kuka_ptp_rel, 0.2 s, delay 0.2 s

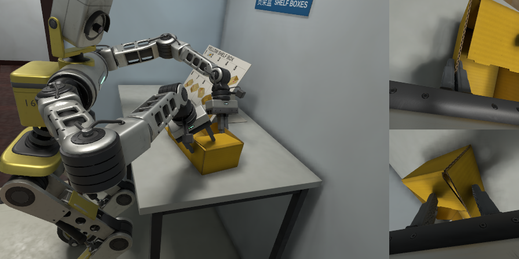R joints 104 68 -95 132 -103 64 -30, 423 -183 864, 51 28 -82, -84 -6 -54, 64. L joints 108 7 -113 69 -49 51 -20, 524 -88 843, 7 -51 -86, -94 -33 12, 2. Torso joints 236. Base. Camera 251 -837 1257, 19 87 -46, 98 -16 11

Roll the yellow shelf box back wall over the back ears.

R: PTP_REL {A1 -0.58, A2 -1.06, A3 -1.37, A4 -3.13, A5 2.72, A6 0.06, A7 -10.96}
R: GRIP(57.1)
L: PTP_REL {A1 2.52, A2 -0.70, A3 -3.23, A4 2.69, A5 -0.26, A6 -3.57, A7 1.59}
L: GRIP(0.0)
SET_torso({t1 3.6})
